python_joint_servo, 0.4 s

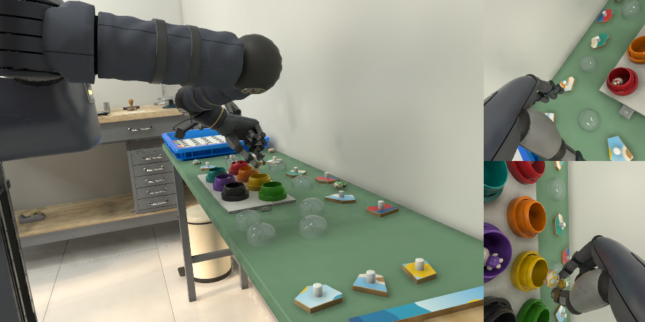R joints 81 -1 -104 101 30 -94 56, 486 79 79, 38 -48 -79, 78 63 -1, 6, tips 15 31 125, 15 60 126, 6 44 67, -10 41 60, -21 40 55. L joints 65 90 -71 114 88 -48 -1, 471 390 137, 0 0 -100, -91 42 0, 96, tips 15 12 123, 21 -106 124, 4 -106 125, -13 -107 122, -28 -104 102. Torso joints 665. Base. Camera 179 -829 301, 27 94 -22, 95 -30 -8
right.servo_j([1.415, -0.018, -1.815, 1.768, 0.521, -1.643, 0.976])
right.gripper.move(0.006)
right.move_thumb(0.015, 0.031, 0.125)
right.move_index(0.015, 0.060, 0.126)
right.move_middle(0.006, 0.044, 0.067)
right.move_ring(-0.010, 0.041, 0.060)
right.move_little(-0.021, 0.040, 0.055)
left.servo_j([1.141, 1.563, -1.244, 1.982, 1.536, -0.833, -0.020])
left.gripper.move(0.096)
left.move_thumb(0.015, 0.012, 0.123)
left.move_index(0.021, -0.106, 0.124)
left.move_middle(0.004, -0.106, 0.125)
left.move_ring(-0.013, -0.107, 0.122)
left.move_little(-0.028, -0.104, 0.102)
torso.move(0.665)
base.move(0.000, 0.000, 0.000)

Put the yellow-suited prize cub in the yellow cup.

right.servo_j([1.399, -0.029, -1.812, 1.763, 0.472, -1.622, 0.913])
right.gripper.move(0.000)
right.move_thumb(0.016, 0.038, 0.124)
right.move_index(0.017, 0.054, 0.124)
left.servo_j([1.141, 1.563, -1.243, 1.982, 1.538, -0.834, -0.021])
